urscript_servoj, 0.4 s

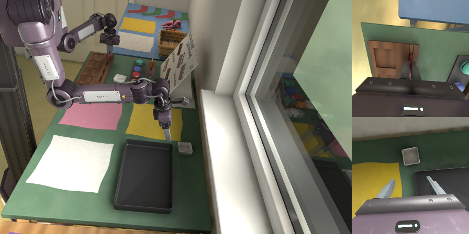R joints 10 3 13 94 -3 -87 4, 549 -336 94, 29 -8 -96, -24 -97 0, 85. L joints 7 -7 54 99 -51 -103 -108, 361 443 45, 0 0 -100, 97 -24 0, 5. Torso joints 795. Base. Camera 246 -1150 846, 29 74 -61, 96 -25 16
servoj([0.1728, 0.0513, 0.2249, 1.6438, -0.0573, -1.5211, 0.0750]) # right
rq_move(57) # right
servoj([0.1300, -0.1165, 0.9494, 1.7272, -0.8953, -1.7906, -1.8777]) # left
rq_move(243) # left
set_torso([0.795])
set_base([0.000, 0.000, 0.0000])

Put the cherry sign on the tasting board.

servoj([0.1735, 0.0520, 0.2234, 1.6428, -0.0567, -1.5212, 0.0759]) # right
servoj([0.1226, -0.1094, 0.9424, 1.7162, -0.8954, -1.7778, -1.8705]) # left
set_base([0.000, 0.000, 0.0001])
